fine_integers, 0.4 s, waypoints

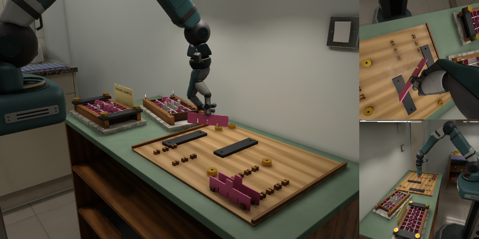R 556 -168 963, 35 -57 -74, -25 71 -66, 0, tips 37 58 115, 21 45 118, 5 40 110. Base. Camera -95 -826 1254, 58 74 -33, 78 -62 -1
55554,-16750,96338,-5266,26721,-9859,0,3736,5797,11503,2054,4539,11849,528,4000,10955,0,0,0

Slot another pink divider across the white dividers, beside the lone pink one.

59735,-5501,96300,-8421,25240,-9186,0,3174,5893,11538,2073,4536,11846,495,3956,10990,-1,0,-1
